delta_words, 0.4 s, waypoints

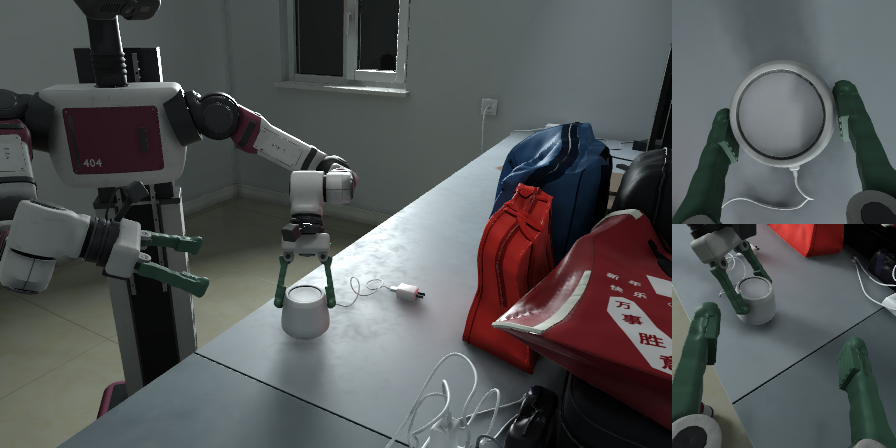R -210 339 695, 85 42 33, 30 14 -94, 100. L -54 471 819, 0 86 -51, -100 1 1, 79. Camera 1291, 0 36 93, 100 -1 0

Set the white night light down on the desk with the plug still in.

R right 0 tipaway 0 L left 1 down 7 close 9
